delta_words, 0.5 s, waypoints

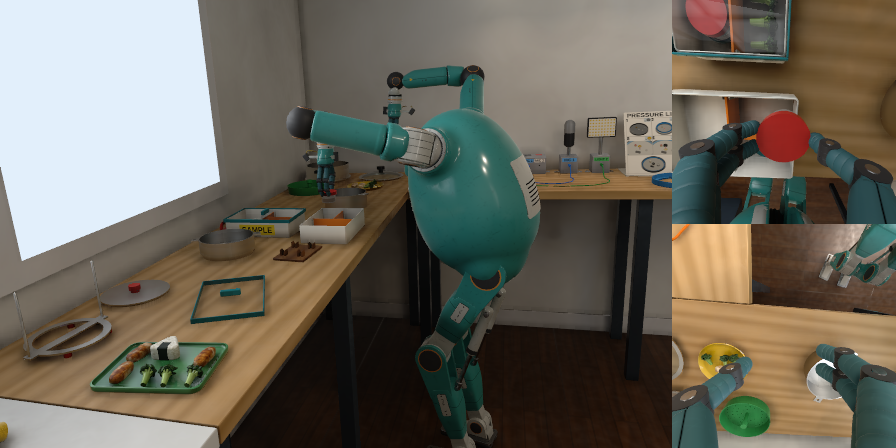R 219 263 2282, -8 100 1, -16 0 -99, 70, tips 0 -44 146, 12 43 147, -12 43 147. L -52 376 1882, -1 100 0, 29 0 96, 51, tips 0 35 145, 12 -33 147, -12 -33 146. Base. Camera 507, -2 26 97, 100 7 0

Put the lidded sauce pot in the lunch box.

R right 0 tipaway 0 open 1t500500500i500500500m500500500 L right 65 down 15 near 59 cw 1 close 15t500486497i500511498m500511498 B500500500
